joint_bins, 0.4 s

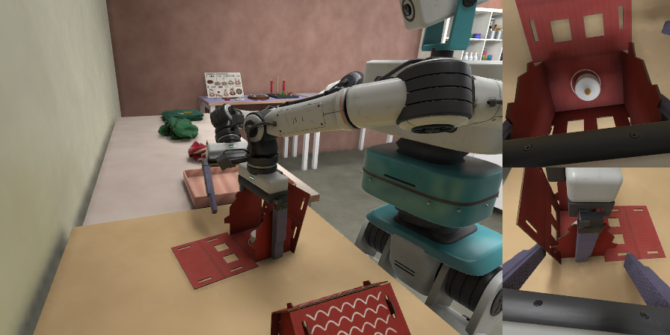R joints 33 61 -31 108 -78 71 -51, 448 -193 61, 14 69 -71, 98 -19 0, 128. L joints 99 -11 -110 68 107 -73 76, 443 -109 12, 0 0 -100, 3 -100 0, 121. Torso joints 338. Base. Camera 757 411 394, -46 -83 -33, -88 48 1

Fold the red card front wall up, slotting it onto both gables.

139 120 125 119 125 135 130 255 128 128 128 128 128 128 128 239 128 128 128 128
